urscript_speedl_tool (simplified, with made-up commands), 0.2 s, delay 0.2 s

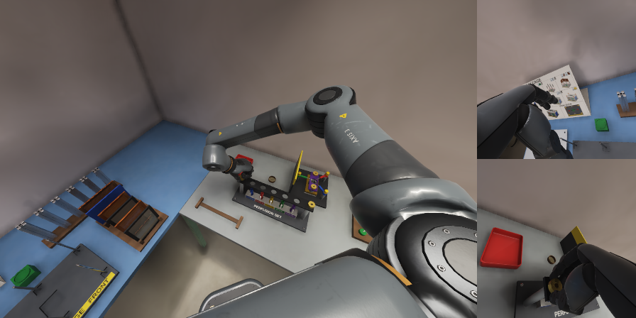R 13 576 419, 5 100 0, 86 -5 50, 16, tips 10 31 122, 25 62 124, 6 63 125, -13 41 61. L -664 363 26, -1 100 0, 100 1 7, 96, tips 17 13 122, 29 -106 123, 6 -107 125, -18 -107 121. Base. Head -17 48. Camera 720, 0 74 67, 100 0 0

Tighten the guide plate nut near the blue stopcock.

right: speedl(in_tool([0.000, 0.000, 0.000, 0.00, -0.01, 0.01]), a=5)
right: rq_move(245)
right: set_thumb([-0.009, -0.067, 0.025])
right: set_index([0.005, 0.035, 0.012])
right: set_middle([0.000, 0.034, 0.015])
right: set_ring([0.000, 0.003, -0.005])
left: speedl(in_tool([0.000, 0.000, 0.000, 0.00, 0.00, 0.00]), a=5)
left: rq_move(0)
left: set_thumb([0.000, 0.000, 0.000])
left: set_index([0.000, 0.000, 0.000])
left: set_middle([0.000, 0.000, 0.000])
left: set_ring([0.000, 0.000, 0.000])
set_base([0.000, 0.000, 0.00])
set_head([0.00, 0.00])
